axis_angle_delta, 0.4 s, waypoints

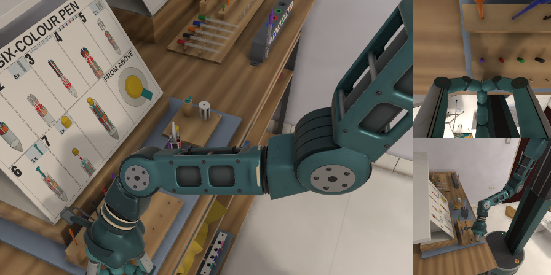R 438 175 40, 0 0 -100, -44 -90 0, 0, tips 0 -9 135, 7 4 136, -7 4 136. Base. Camera 146 419 760, 32 -61 -73, -89 -46 0

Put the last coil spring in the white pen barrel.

position: 0.1 -0.3 2.9; gripper: 0.0; thumb: 0.0 0.3 -0.1; index: -0.4 -0.3 -0.3; middle: 0.5 -0.3 -0.4
base: 0.0 0.0 0.0
